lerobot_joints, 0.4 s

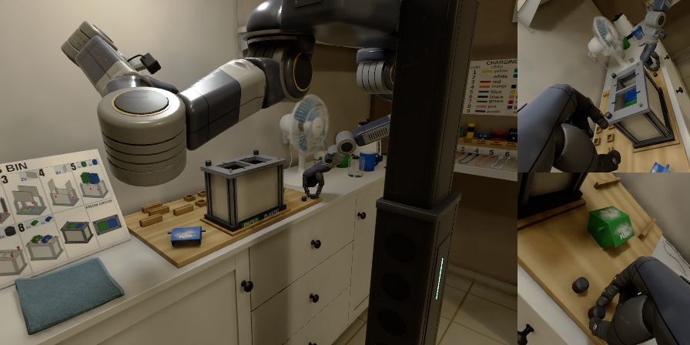R joints 102 65 -133 112 29 -31 27, 349 -284 36, 0 0 -100, 97 26 0, 6, tips 15 31 124, 16 60 125, 7 44 67, -10 41 59, -20 38 54. L joints 96 77 -69 105 132 -86 -58, 342 286 354, 10 -30 -95, -29 90 -31, 17, tips 15 -24 124, 16 -70 125, 7 -43 74, -10 -40 66, -21 -39 59. Torso joints 668. Base. Camera -317 658 449, 69 -67 -27, -70 -71 -2
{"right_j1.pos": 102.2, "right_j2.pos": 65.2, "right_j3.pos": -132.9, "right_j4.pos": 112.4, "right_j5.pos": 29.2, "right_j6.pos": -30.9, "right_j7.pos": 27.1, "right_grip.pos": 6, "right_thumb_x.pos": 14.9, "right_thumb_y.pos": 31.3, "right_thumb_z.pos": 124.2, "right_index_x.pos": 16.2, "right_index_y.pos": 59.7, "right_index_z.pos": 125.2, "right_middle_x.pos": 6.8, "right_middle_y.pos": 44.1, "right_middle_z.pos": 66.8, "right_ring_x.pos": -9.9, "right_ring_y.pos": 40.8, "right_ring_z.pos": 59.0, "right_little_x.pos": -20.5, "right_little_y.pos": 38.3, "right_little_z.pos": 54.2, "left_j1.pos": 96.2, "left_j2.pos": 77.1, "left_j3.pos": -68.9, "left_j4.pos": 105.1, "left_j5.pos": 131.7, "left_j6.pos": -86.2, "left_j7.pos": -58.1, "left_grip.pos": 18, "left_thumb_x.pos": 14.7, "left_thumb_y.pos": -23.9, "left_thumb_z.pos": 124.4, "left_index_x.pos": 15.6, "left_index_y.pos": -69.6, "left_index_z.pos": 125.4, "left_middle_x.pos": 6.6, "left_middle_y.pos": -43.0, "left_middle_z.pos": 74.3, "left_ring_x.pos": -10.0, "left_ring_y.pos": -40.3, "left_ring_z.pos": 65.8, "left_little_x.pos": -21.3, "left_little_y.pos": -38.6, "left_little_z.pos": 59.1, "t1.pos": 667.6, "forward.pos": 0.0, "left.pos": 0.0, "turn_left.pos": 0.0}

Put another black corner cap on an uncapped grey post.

{"right_j1.pos": 99.9, "right_j2.pos": 72.0, "right_j3.pos": -128.9, "right_j4.pos": 118.8, "right_j5.pos": 35.4, "right_j6.pos": -33.4, "right_j7.pos": 27.5, "right_grip.pos": 0, "right_thumb_x.pos": 16.3, "right_thumb_y.pos": 46.9, "right_thumb_z.pos": 119.1, "right_index_x.pos": 17.7, "right_index_y.pos": 45.2, "right_index_z.pos": 120.3, "right_middle_x.pos": 6.7, "right_middle_y.pos": 44.0, "right_middle_z.pos": 67.3, "right_ring_x.pos": -10.2, "right_ring_y.pos": 40.6, "right_ring_z.pos": 59.1, "right_little_x.pos": -19.8, "right_little_y.pos": 38.1, "right_little_z.pos": 54.3, "left_j1.pos": 96.2, "left_j2.pos": 77.1, "left_j3.pos": -68.9, "left_j4.pos": 105.0, "left_j5.pos": 131.6, "left_j6.pos": -86.2, "left_j7.pos": -58.1, "left_grip.pos": 18, "left_thumb_x.pos": 14.6, "left_thumb_y.pos": -23.9, "left_thumb_z.pos": 124.4, "left_index_x.pos": 15.5, "left_index_y.pos": -69.9, "left_index_z.pos": 125.7, "left_middle_x.pos": 6.6, "left_middle_y.pos": -43.1, "left_middle_z.pos": 74.5, "left_ring_x.pos": -10.1, "left_ring_y.pos": -40.4, "left_ring_z.pos": 65.4, "left_little_x.pos": -20.9, "left_little_y.pos": -38.5, "left_little_z.pos": 59.3, "t1.pos": 667.6, "forward.pos": 0.1, "left.pos": -0.1, "turn_left.pos": 0.0}
